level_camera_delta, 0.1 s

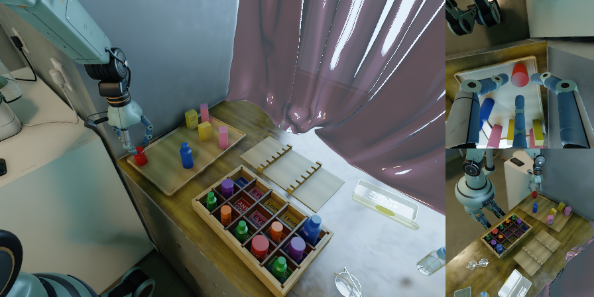R -280 486 551, 0 100 0, -9 0 100, 45, tips 0 -31 146, 26 15 146, -26 15 147. Base. Camera 573, -2 68 73, 100 3 0

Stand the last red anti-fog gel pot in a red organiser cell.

R500502500t500501500i500500500m500499500 B500500500
